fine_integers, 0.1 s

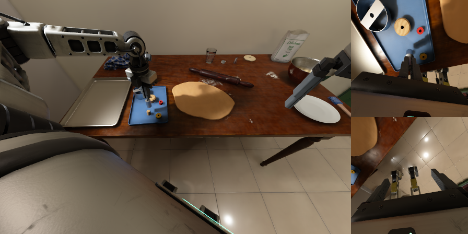R 378 -141 1054, 0 0 -100, 0 -100 0, 110. L 387 354 869, 0 0 -100, 5 -100 0, 7. Head 30 52. Camera 105 38 1224, 53 31 -78, 51 -86 0
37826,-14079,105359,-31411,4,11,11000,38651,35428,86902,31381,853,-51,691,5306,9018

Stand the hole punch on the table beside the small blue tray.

37827,-14069,105357,-31410,1,9,11000,38975,33297,88402,31389,855,-77,4,5281,9017
